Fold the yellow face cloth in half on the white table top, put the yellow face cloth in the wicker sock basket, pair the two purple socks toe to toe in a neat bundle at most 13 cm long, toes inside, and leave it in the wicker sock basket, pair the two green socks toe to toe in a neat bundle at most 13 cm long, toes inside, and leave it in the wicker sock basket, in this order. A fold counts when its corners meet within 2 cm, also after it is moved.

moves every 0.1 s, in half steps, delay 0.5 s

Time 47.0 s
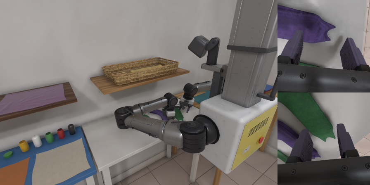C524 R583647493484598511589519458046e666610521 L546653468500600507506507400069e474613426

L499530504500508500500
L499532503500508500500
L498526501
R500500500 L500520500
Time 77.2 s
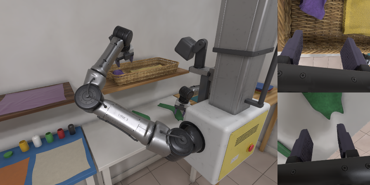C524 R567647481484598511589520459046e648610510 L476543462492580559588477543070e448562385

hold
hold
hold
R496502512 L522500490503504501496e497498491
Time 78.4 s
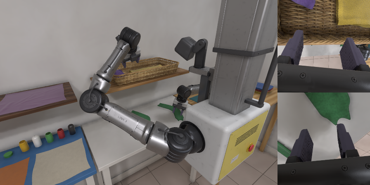C524 R564647489486599509589517457046e648610510 L490543456493575565591478535059e448567391

R481504555497506497497 L531568485500528513500
R481504555496504495500 L516584492496530514500
R481504555498504494500 L503594497492532515497
R481504555499504496500 L497598499491532516500
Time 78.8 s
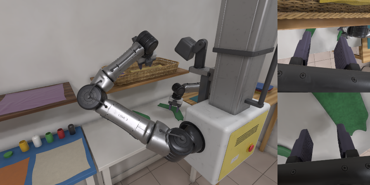C524 R560648501489599507588513454046e645610510 L508547449497570572596482522044e449562388

R481504555497504497500 L495598497491532518500
R480504553497504497500 L497600499491534518500
R478504554499504496500 L497600499492534515500
R479504556499504496500 L497600499492532515500
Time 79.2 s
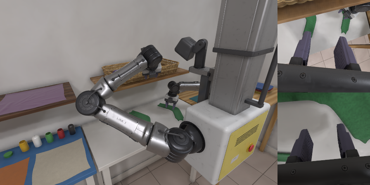C524 R556649513493600505587508451045e640610511 L513564447505571570600492501044e445572388

R480504553497504497500e465490501 L497598497491532518500e488554483
R482504548497504497500 L501594502491532518500e492546488
R486502545499504496500 L506592506491532516500
R487502538 L516586511491532516500
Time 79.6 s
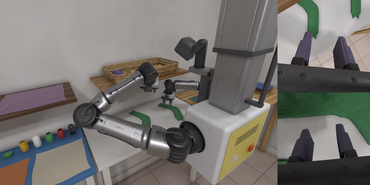C524 R551650524496600503585505448043e634610511 L512586446512576563597504476041e440586385

R489502529499502498500 L525580517492532515500
R492502522499502498500 L534572526492534515500
R496500514 L541566533491534516500
R498500507 L548560537491532516500
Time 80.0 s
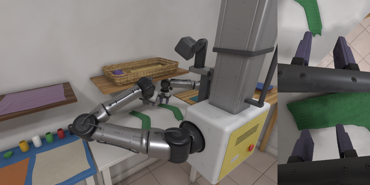C524 R548651535499600501584501445043e626608511 L512606447517582555588513454041e439597383

L554556541491532516500
R500500500 L555556543490532514500
L555556543490532514500
L556552542490532514500
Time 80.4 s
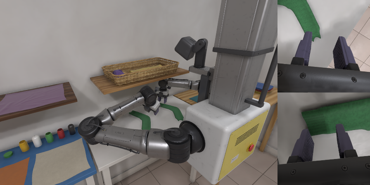C524 R546651540500600500583500444043e622608511 L519622452520587545571519433041e442605393

L560550541491532516500
L567544543488530515500
L576538544484528516500
L584530543482528517500
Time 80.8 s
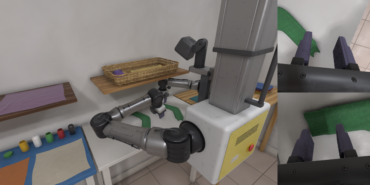C524 R546651540500600500583500444043e622608511 L531634461519592534551520416041e451610409

L589526544482526517500
L589524544482526517500
L588522542482524517500
L573518535486520513500
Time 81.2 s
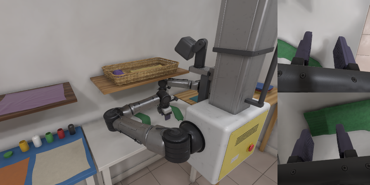C524 R546651540500600500583500444043e622608511 L545644470515597521528516405041e465612426

L555512526491516510500
L528506514496508506500
hold
hold
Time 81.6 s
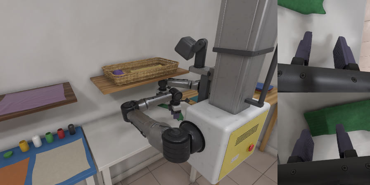C524 R546651540500600500583500444043e622608511 L564650479505600505508505400041e488611443

hold
R500518500 L501518502500500500500
R501536502 L501536502e499514498
R500542500 L500542500e499516498
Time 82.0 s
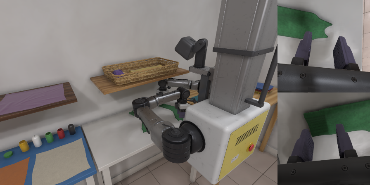C524 R546651540500600500583500444043e622608511 L571651483500600500501500400041e498610447

R499534498 L497534499
R500526500 L500526500
R501520502500500500460 L501520502500500500460
R504512499500500500490 L499512504
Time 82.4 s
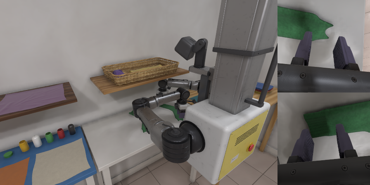C524 R546655540500600500583500444043e622610511 L571655483500600500501500400041e498612447

R507504496500500500490 L499504509
R510504492500500500490 L499502511
R512504492500500500490 L501502510
R512504492499502498490 L501502508
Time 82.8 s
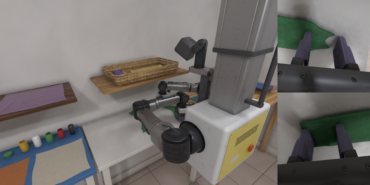C524 R546661540500600500583500444043e622613510 L571661483500600500501500400041e498615447

R510502492499502498490 L501500508
R510502492499500498490 L501500508
R510504492500500500490 L501502508
R507502496498500501490
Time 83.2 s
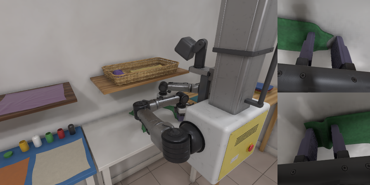C524 R547661539500600500583501445033e624614511 L571661485500600500501500400023e499615447

R504502499498500501491
R502502499500500500490
R500502500500500500490
R500502500499500498495
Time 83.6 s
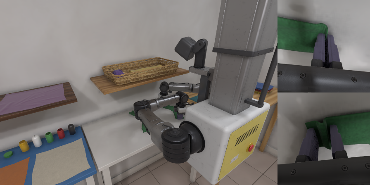C524 R549661538500600501583500444018e626614511 L571661487500600500501500400003e500614447

hold
hold
hold
hold
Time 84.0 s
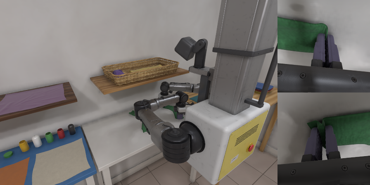C524 R549661538500600500583500444009e627614511 L571661488500600500501500400003e500614447

R497482497 L495480497
R492458496 L492456494
R486434496 L486434496
R483426493e486460503 L482426496
R473430488e479458501 L473432488500502500500
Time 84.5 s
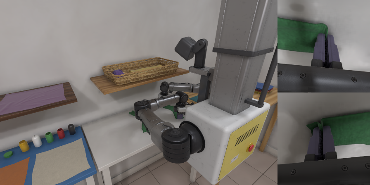C524 R549661538500600500583500444004e626614511 L571661488500600500501500400003e500614447

R460446482500502500500 L459446480e459468484
R442466473e447486495 L437466471500502500500e438480472
R425482466500502500500e433494489 L420484464500502500500e425488464
R415500461500502500500 L410500459498502501500
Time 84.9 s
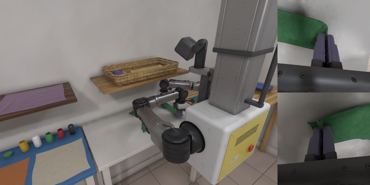C524 R547649537500600500583500444004e624608511 L568649487500600500501500400003e497608447

R410498459500504500500 L407498455498504501500
R410502459500504500500 L405502456
R410502459 L405502456500502500500
R410502459501502502500 L405502456500502500500
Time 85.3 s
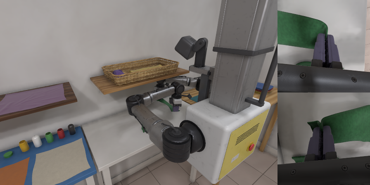C524 R536641532500600500582499443004e614604510 L556641481500600501499501400003e485604442

R411502460500504500500 L406502458500504500500
R411500460 L408500457
R415500461500502500500e412486445 L410500459498502501500
R430502467 L425502464498502501500
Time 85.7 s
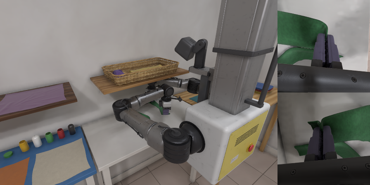C524 R516641523500600500581499441004e596603505 L536641472500600500497500400003e467605429

R448500477503502501500 L447502474
R473500490 L473500488
hold
R503500501
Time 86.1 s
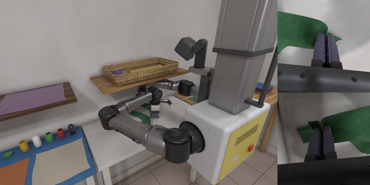C524 R498641514501600499580499440004e576602494 L516641463500600500495500400003e452606413

hold
hold
hold
hold
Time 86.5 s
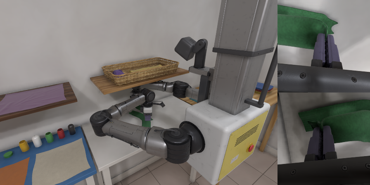C524 R490641511500600500579500439004e569601488 L509641459500600500495500400003e448606406

R498520501 L500520500
R496540499 L497540499
R492552496 L492552496
R490554495 L489554493e492524482
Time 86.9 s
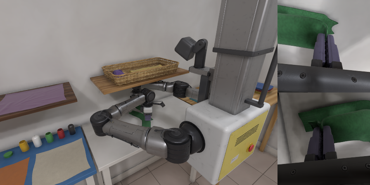C524 R491641511500600500579500439004e569601489 L509641459500600500495500400003e448606406

R487552494 L485554494e492518482
R485550492 L485550494e495518485
R488542496 L490542495e495524485
R493532498 L493530498
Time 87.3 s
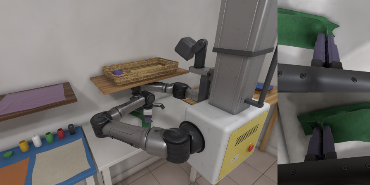C524 R490648511500600500579500439004e568604488 L508648459500600500494500400003e448610405

R498518501e494500496 L498516501
Re500490500 L500506500
R500502500500500500540 L500502500500500500540
R500502500498500501540e496492499 L499502498500500500540
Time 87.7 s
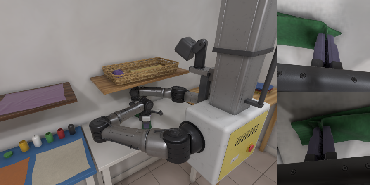C524 R487659510500600500579500439004e564610484 L506659458500600500494500400003e446614401

R499502503498500501540 L501502496500500500540
R495502504500500500540 L499502492500500500540
R491502505500500500540 L501502489500500500537
R488502508500500500540 L500500487
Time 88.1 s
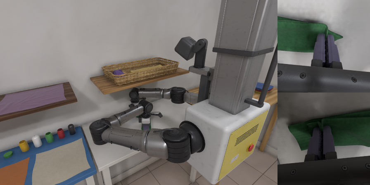C524 R487661510500600500579500439004e564609483 L505661458500600500494500400003e446615401

R488502508500500500540 L499500485
R488502508500500500540 L499502484
R492502507500500500536e452500434 L499502485500500500507
R496488501e468492456 L499492490
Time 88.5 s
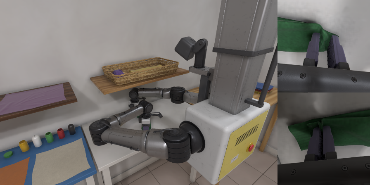C524 R486660511500600500579500439004e562608481 L505661456500600500494500400027e446615400

R500468500e497482499 L501476496502500499506
R503460501 L500472500504500501500
R513468500 L501478502504500501500
R521476493 L501484502
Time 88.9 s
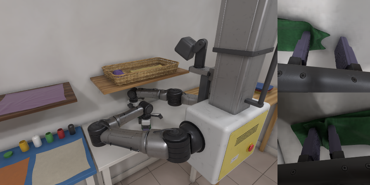C524 R483660513500600500579500439027e553608470 L505661453500600500495500400053e445616398

R524478490501498502500 L502486499502500499500
R531482485501496502500 L500488500
R547490482501496502500e576490567 L499494503
R563496479503496503500e587490570
